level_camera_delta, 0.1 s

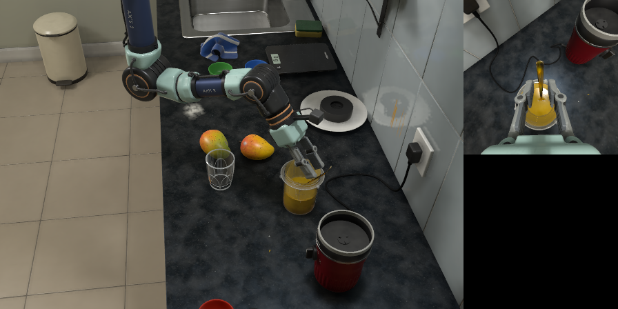R 190 857 877, 54 76 -35, -54 0 -84, 26. Camera 1004, 0 68 73, 100 0 0

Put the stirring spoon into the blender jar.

R489483507500500500521
